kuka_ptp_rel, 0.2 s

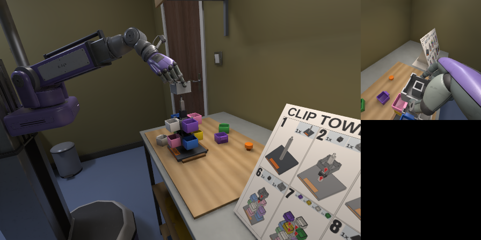R joints 36 102 43 -15 -59 62, 583 -402 299, 47 3 -88, 8 -100 1, 29, tips 15 12 122, 15 80 123, 7 32 71, -8 29 65, -17 31 57. Torso joints 702. Base. Camera 342 -1020 395, 33 88 -34, 92 -38 -10

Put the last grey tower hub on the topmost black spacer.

PTP_REL {A1 -0.10, A2 -0.03, A3 -1.4, A4 -0.08, A5 0.01, A6 0.12}
GRIP(13.5)
